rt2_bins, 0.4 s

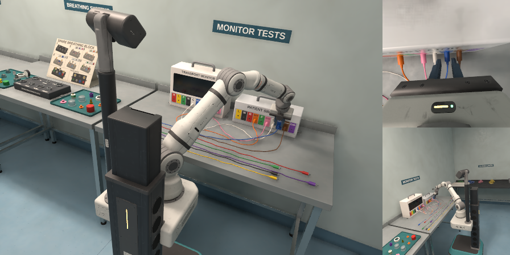R 680 -360 898, 41 0 -91, -2 -100 -1, 25. Base. Camera -748 -417 1557, 82 32 -47, 40 -91 7

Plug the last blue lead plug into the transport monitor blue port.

0 103 189 146 128 127 159 198 128 128 128
